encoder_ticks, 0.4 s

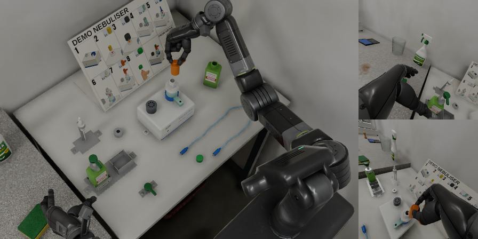R joints 59 20 0 66 50 -103 -18, 583 -258 262, -18 29 -94, 85 53 0, 5, tips 15 32 124, 15 60 126, 6 45 63, -10 43 56, -22 42 51. L joints 0 29 11 136 30 -71 76, 440 261 231, 53 -63 -57, -77 -64 0, 96, tips 15 12 123, 21 -106 124, 4 -106 125, -13 -107 122, -28 -104 102. Torso joints 397. Base. Camera -25 366 1322, 35 -39 -85, -69 -73 5
2722,2272,2052,2802,2622,872,1840,5,15,32,124,15,60,126,6,45,63,-10,43,56,-22,42,51,2046,2383,2168,3594,2395,1236,2917,96,15,12,123,21,-106,124,4,-106,125,-13,-107,122,-28,-104,102,397,0,0,2048

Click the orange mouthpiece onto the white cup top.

2700,2260,2044,2803,2641,869,1799,0,17,52,117,19,40,118,6,45,63,-11,43,56,-21,41,51,2046,2383,2169,3595,2395,1236,2917,96,15,12,123,21,-106,124,4,-106,125,-13,-107,122,-28,-104,102,397,0,0,2048
